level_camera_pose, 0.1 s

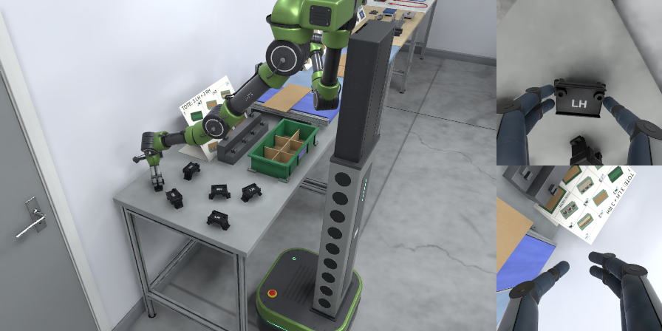R 147 837 2043, -87 47 15, -49 -76 -42, 28, tips 0 -23 146, 12 22 146, -12 22 146. L -425 1123 1493, 0 100 0, -28 0 96, 71, tips 0 44 146, 12 -44 147, -12 -44 147. Base. Camera 2032, -1 58 81, 100 1 0
R537709761413547515451424458028t500500500i500500500m500500500 L394781623500600500472500596071t500500500i500500500m500500500 B500500500

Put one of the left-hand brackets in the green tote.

L394781623500600500472500596052t500491499i500508499m500507499
